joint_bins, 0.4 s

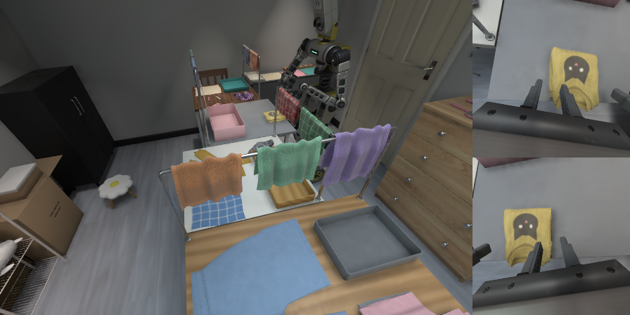R joints 25 18 -69 120 -2 -94 62, 363 -10 875, 58 9 -81, 16 -99 1, 35. L joints -12 12 -20 133 -3 -84 16, 364 149 876, 56 -7 -82, -13 -99 0, 36. Torso joints 472. Base. Camera 975 1458 1583, -12 -76 -64, -98 20 -6

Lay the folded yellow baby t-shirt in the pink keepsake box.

128 116 154 109 171 124 130 82 151 112 141 107 154 89 131 82 128 128 128 128
